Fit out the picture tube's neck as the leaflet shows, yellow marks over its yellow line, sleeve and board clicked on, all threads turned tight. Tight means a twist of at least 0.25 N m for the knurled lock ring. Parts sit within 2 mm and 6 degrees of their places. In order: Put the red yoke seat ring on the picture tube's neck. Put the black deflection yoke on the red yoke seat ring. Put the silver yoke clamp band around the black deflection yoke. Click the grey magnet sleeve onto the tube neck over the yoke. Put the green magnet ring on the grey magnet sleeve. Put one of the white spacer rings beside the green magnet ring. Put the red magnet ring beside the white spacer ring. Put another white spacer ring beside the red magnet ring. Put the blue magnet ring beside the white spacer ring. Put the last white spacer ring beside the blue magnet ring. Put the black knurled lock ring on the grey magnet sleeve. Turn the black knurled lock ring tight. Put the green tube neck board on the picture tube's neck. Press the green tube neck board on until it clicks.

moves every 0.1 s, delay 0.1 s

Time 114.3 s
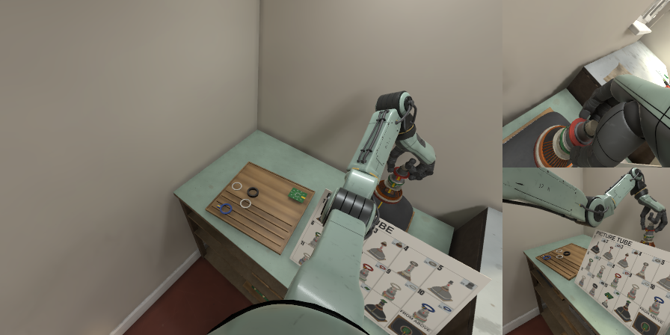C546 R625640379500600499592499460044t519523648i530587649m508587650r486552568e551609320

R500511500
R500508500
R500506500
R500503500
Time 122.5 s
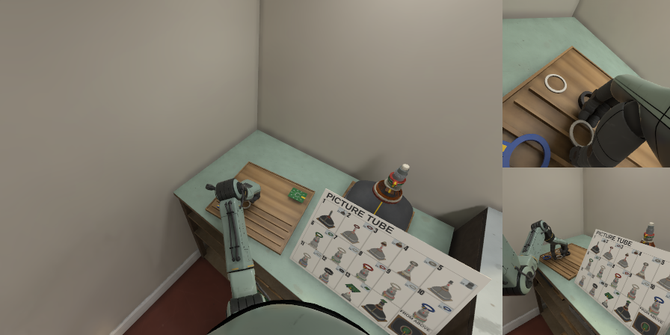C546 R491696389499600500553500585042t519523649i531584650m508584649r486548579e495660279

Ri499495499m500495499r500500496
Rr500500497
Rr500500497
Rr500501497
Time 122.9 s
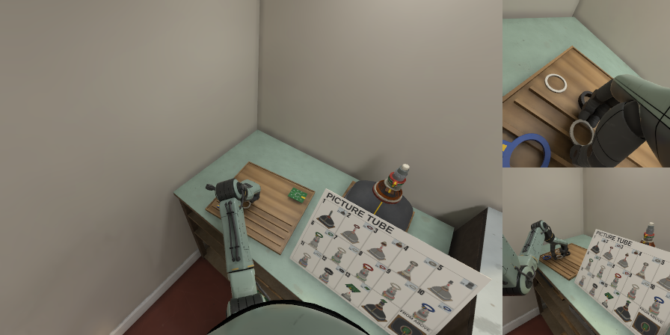C546 R491696389499600500553500585040t519524648i530584650m508583649r487549574e495660279

R500502500
R501494500r500501497
R502483499
R513472499500498500500t500510499r500501497
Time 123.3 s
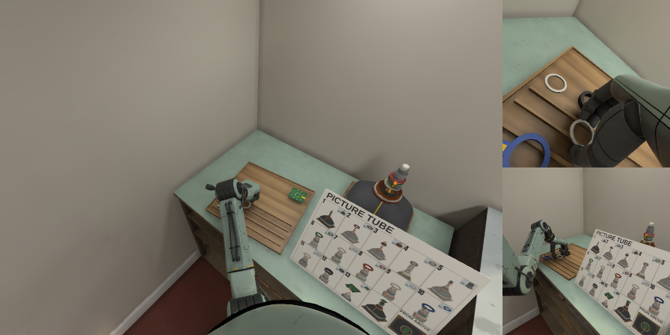C546 R491694389499600500553500585040t519524648i530584650m508583650r486550570e495659279

R528467498500497500500
R539466498500496500500
R544468497500495500500r500501499
R546469497500496500500
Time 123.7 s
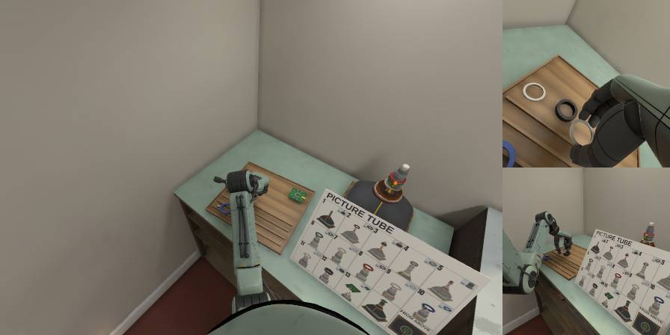C546 R504680388499600501549500587040t519524649i530584650m508583650r486551568e500659281

R546468497500496500500
R545468498500495500500
R546468498499495500500
R546469497499496499500
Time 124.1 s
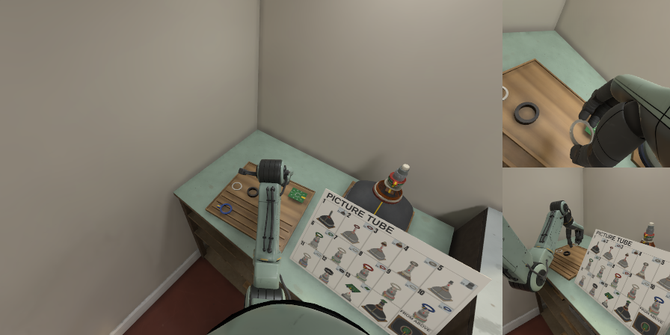C546 R524666386499600501542500591040t519524649i530584650m508583650r486551568e508656287

R545469497500496499500
R545468497500496500500
R546467497500496500500
R546468497500496500500
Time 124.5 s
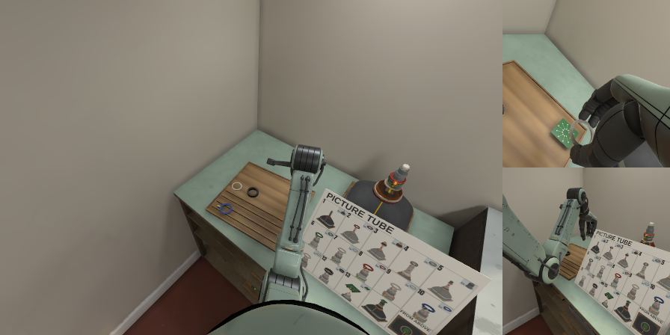C546 R545652385499600501536499593040t519524649i530584650m508583650r486551568e520651294

R545469498500496500500
R545469498500496500500
R545468497500495499500
R546468497500495499500
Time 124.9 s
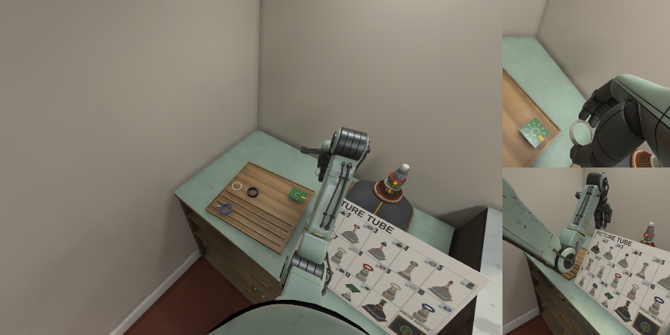C546 R565638384499600501530499595040t519524649i530584650m508583650r486551568e534641301

R547469497500496500500
R547471497500496500500
R548474496500496500500
R550478497501496500500
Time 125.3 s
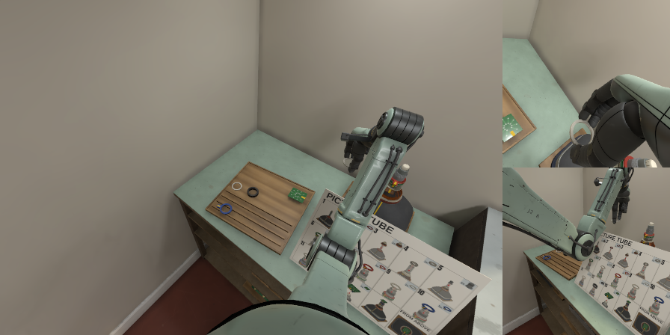C546 R585625382499600500523500597040t519524649i530584650m508583650r486551568e550629305

R552482497501495500500
R554488496501495499500
R555495496501496499500
R552504497501496500500
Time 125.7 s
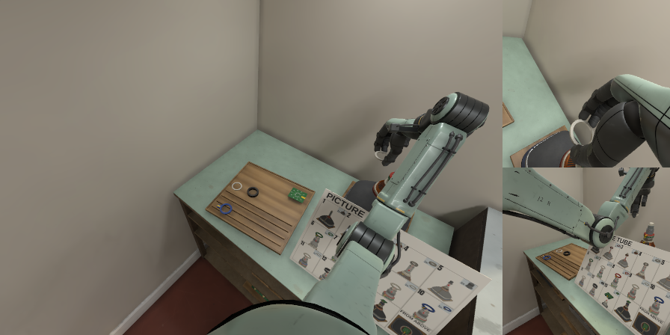C546 R608619380499600501516499599040t519524649i530584650m508583650r486551568e565616303

R547511497501496500500
R532518498
R514522500
R502517501500500498500
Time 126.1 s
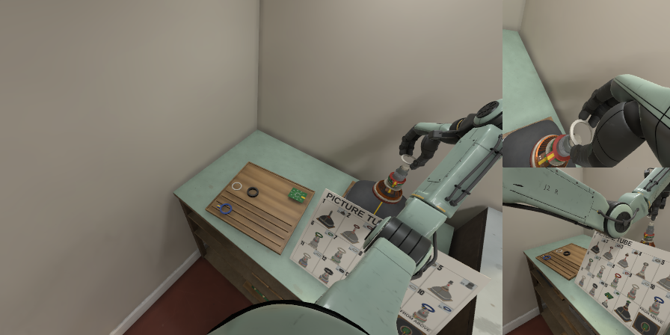C546 R625624379498600501511499599040t519524649i530584650m508583650r486551568e571611301

R499507500
hold
hold
R500512500
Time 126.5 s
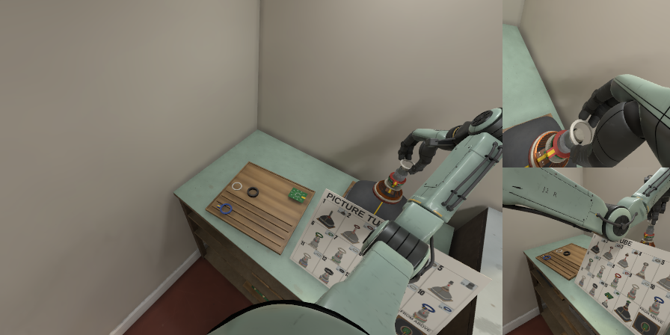C546 R626627379499600501511499599040t519524649i530584650m508583650r486551568e571613300

R499522501
R499521501500498500500
R500512500500496500500
R500507499500494500500
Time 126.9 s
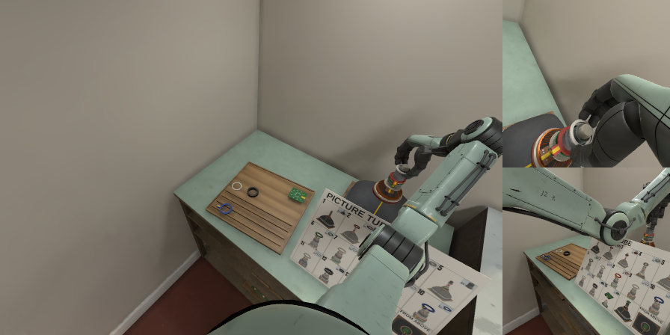C546 R626635379499600501509499600040t519524649i530584650m508583650r486551568e569616299

R500503499500493500500
R500502500500492500500
R500502501500492500500
R499502500500493500500
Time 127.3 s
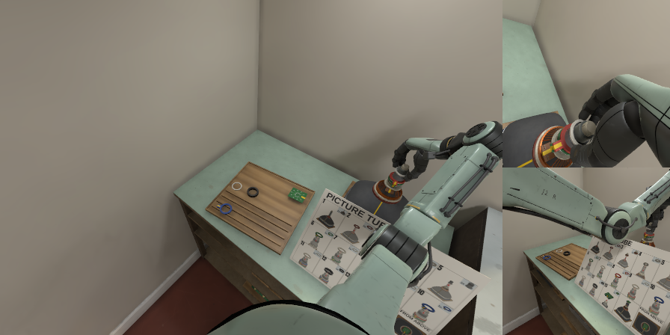C546 R626636379499600501498499600040t519524649i530584650m508583650r486551568e571613299

R499502500500494500500
hold
hold
hold
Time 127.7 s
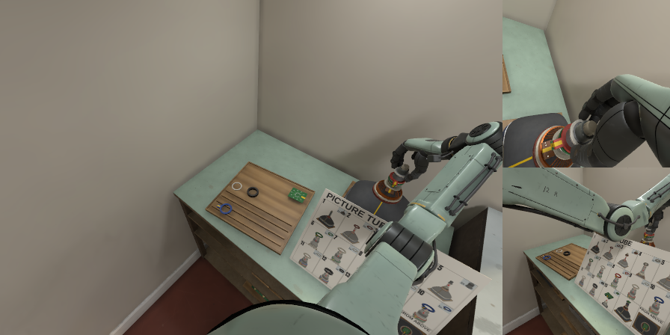C546 R625637379499600501491499600040t519524649i530584650m508583650r486551568e572612299

R500506500
R500512500
R500513500
R500509500
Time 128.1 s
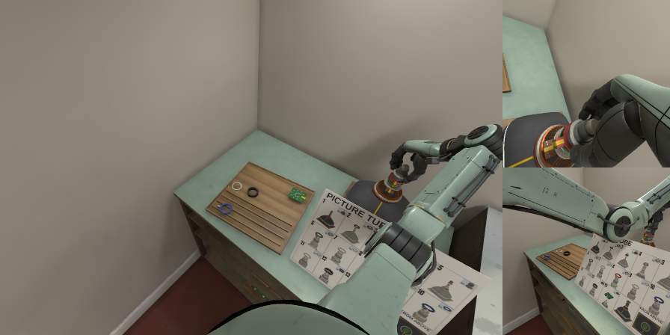C546 R626640379499600501491499600040t519524649i530584650m508583650r486551568e571613299

R500504500500499500500t499510498i500496499
hold
hold
hold
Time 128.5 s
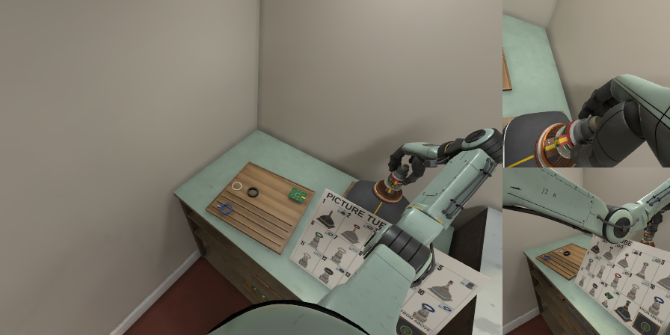C546 R626641379499600501490499599040t518524648i531584649m508583649r486551568e571613299

Rt500506500i500498500m500498500
Rt500501500i500499500m500499500
Rt500499500i500501500m500501500
hold
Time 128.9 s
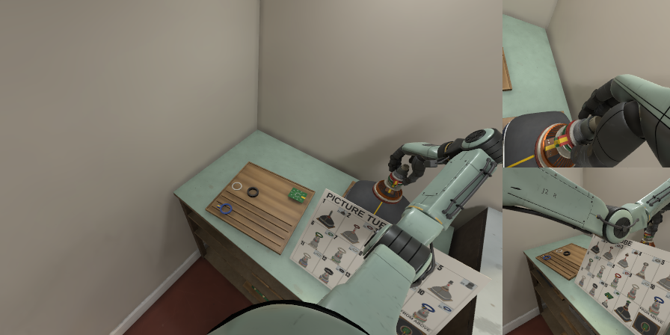C546 R626641379499600501490499599041t518523649i531584650m508583649r486551568e571613299

Rt500499500i500502500m500502500
hold
Rt500497500i500503500m500504500
Ri500503500m500503500
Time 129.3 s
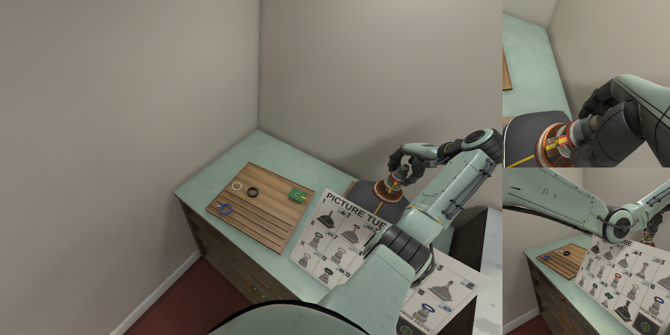C546 R626642379499600501490499599044t518522649i531586650m508586649r486551568e571613299

R499500500t500499500i500503500m500504500r500499504
Rt501501500r500499506
Ri500502500m500502500r500499506
Rr500499506
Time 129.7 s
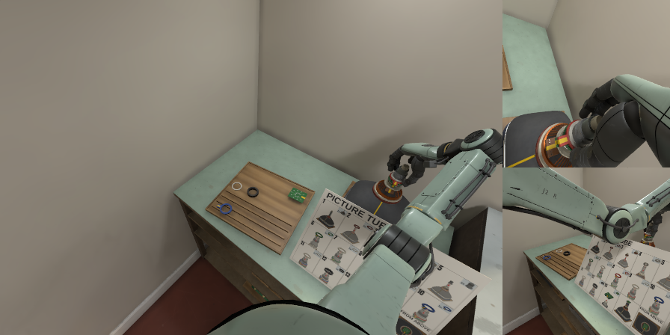C546 R625642379499600501490499599049t518521649i531589650m508590649r486550572e571614299

Rr500499506
Rr500499505
Rr500499503
R500495500
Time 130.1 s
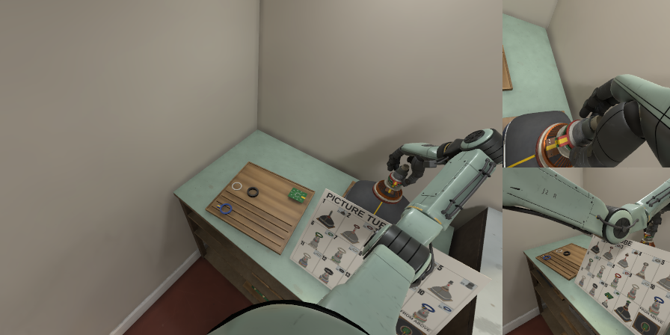C546 R625642379499600501490499599050t519521649i531591650m508590650r487549579e571614299

R500483500
R498470500500501500500
R493460499500502500500
R483463500500503500500
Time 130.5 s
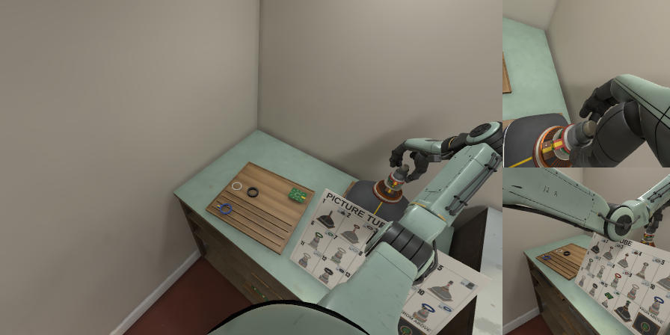C546 R625633379499600501491499600050t519521649i531591650m508590650r487548580e572610300

R470480500501505500500
R461495500501507501500
R454500501500508501500
R449501501500509501500
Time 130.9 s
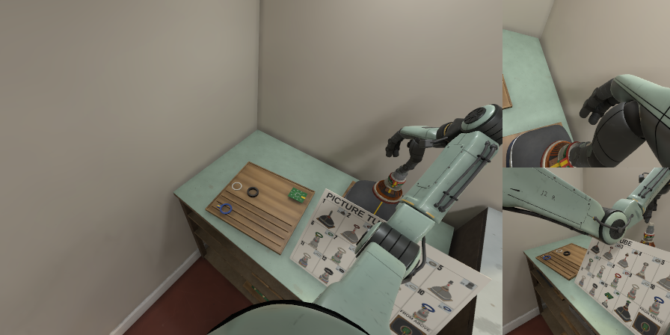C546 R611624379500600503500497600050t519521649i531591650m508590650r487548580e564620301

R445502500501510501500
R445502500501510500500
R445505500500510500500
R446509501500510501500
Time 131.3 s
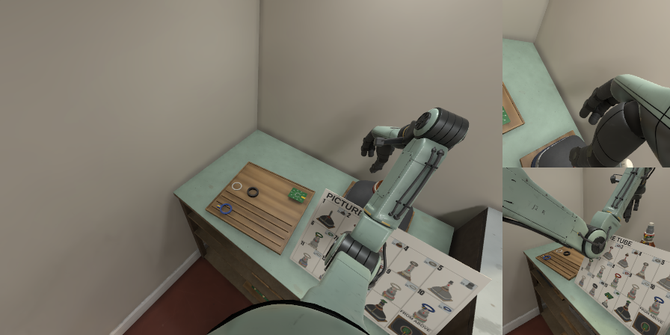C546 R588625380501600505515495599050t519521649i531591650m508590650r487548580e549633302

R446513501500510501500
R447515501500510500500
R449519500501510500500
R451522500501510500500
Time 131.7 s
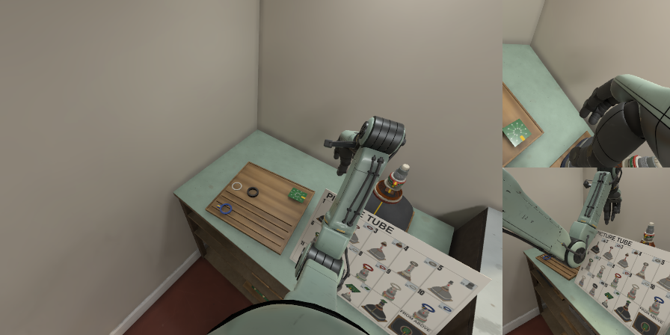C546 R565630380501600506530494595050t519521649i531591650m508590650r487548580e531644299

R452525500500510500500
R453527501500510500500
R453527501501510500500
R453527500501509499500
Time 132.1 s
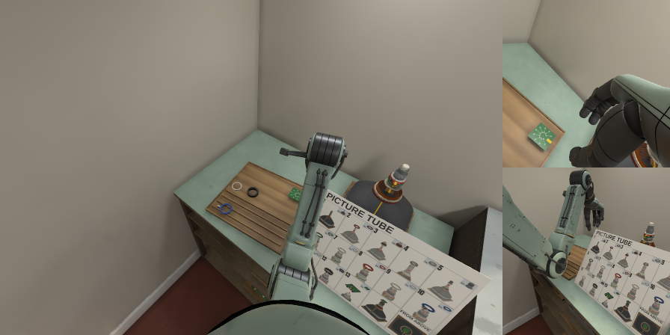C546 R544642381503600507545493589050t519521649i531591650m508590650r487548580e515652293

R453527500501509499500
R453527500501510500500
R453527500500510500500
R454527501500509499500
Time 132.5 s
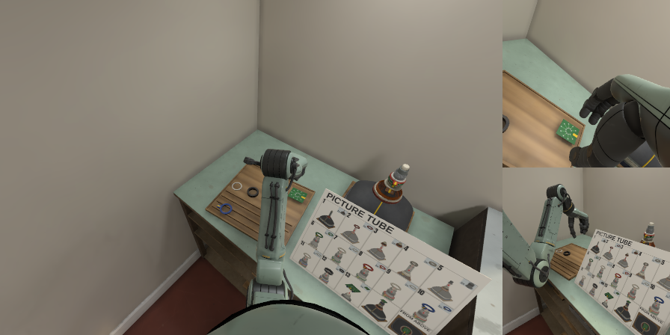C546 R523653381505600508558491581050t519521649i531591650m508590650r487548580e502657285

R454527501501509499500
R453527500501510500500
R453527500501510500500
R453527501501510499500
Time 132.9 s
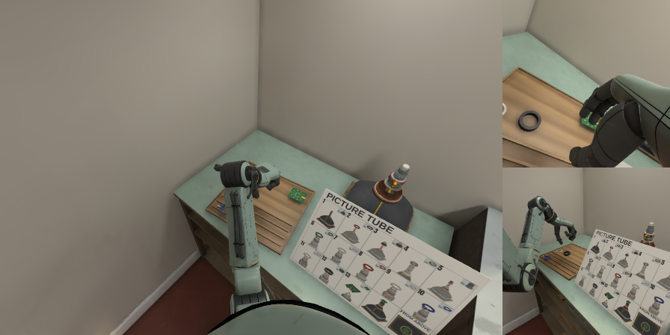C546 R503665381507599508570489571050t519521649i531591650m508590650r487548580e493659281

R453527501500509499500
R453527501500509500500
R455526500501510500500
R457525500501509500500
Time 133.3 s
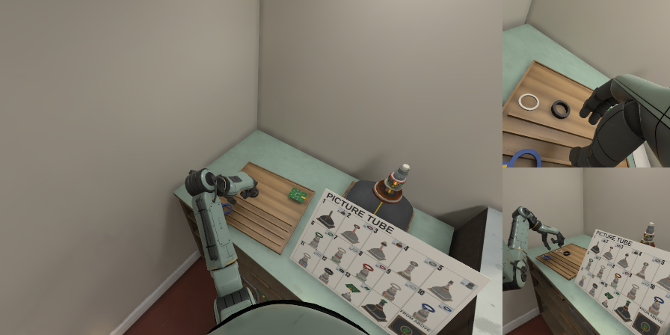C546 R482678382510599508579487560050t519521649i531591650m508590650r487548580e484657282

R467522500500506500500
R480519500500504500500
R492512500
hold
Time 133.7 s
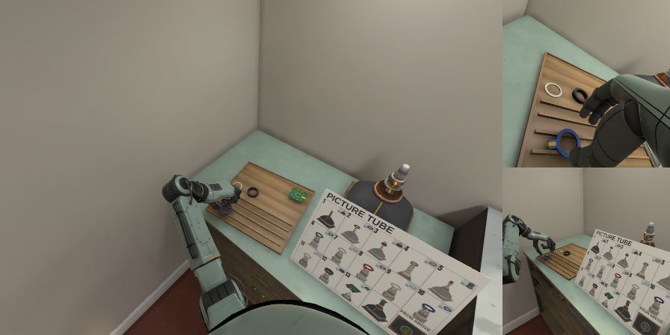C546 R470687382512599508584486552050t519521649i531591650m508590650r487548580e479655284

hold
R501507500
R501515500499500500500
R501516500
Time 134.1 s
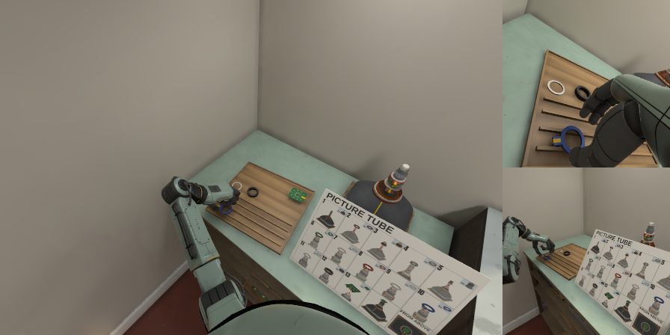C546 R470689382512599508584486552050t519521649i531591650m508590650r487548580e479655284

R501512500
R503508501500500501500
R504504502499500502500
R503502502498500503500
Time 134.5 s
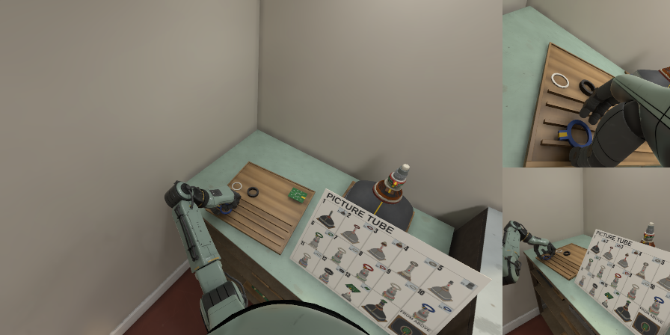C546 R471694382511599507584487552050t519521649i531591650m508590650r487548580e480655284

R502501501498500503500
R501501500498500503500
R501502500498500504500
R501502501498500504500
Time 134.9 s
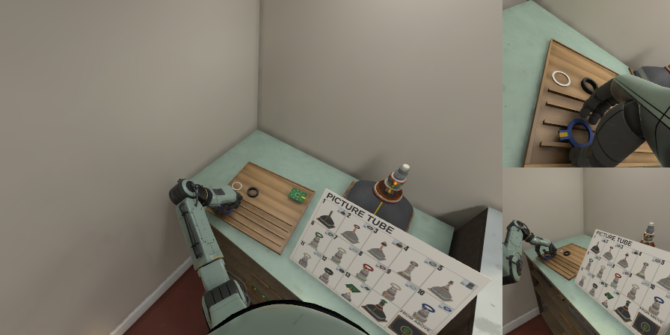C546 R471695382506600503585493552050t519521649i531591650m508590650r487548580e481655285

R501502501498500503500
R501502500498500503500
R501502500498500503500
R500501500499500502500
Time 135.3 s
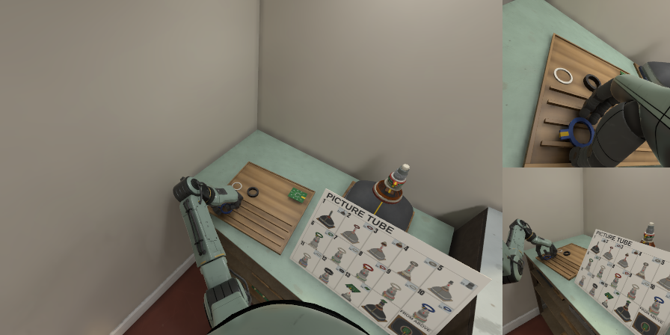C546 R471696382501600500585499553050t519521649i531591650m508590650r487548580e482655286

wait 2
Rt500502500i500499500m500499500
Rt500505500i500496500m500496500
hold
Rt500501500i499500500m500501500
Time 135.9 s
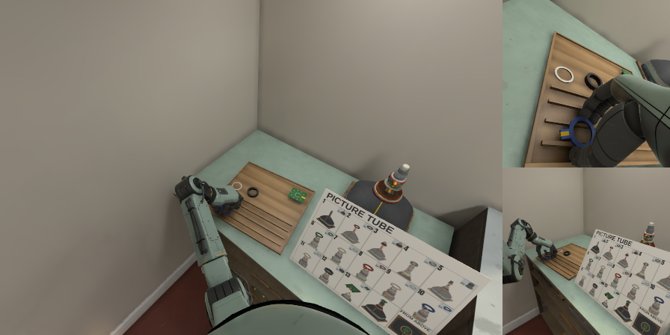C546 R471696382500600500585500553047t519523649i531589650m508589650r487548580e482655286

R500500500t501505499i499498499m500499499r500500499
Rt501510498i499496499m500496499r500500496
Rt501512498i499494499m500494499
Ri499493499r500500496
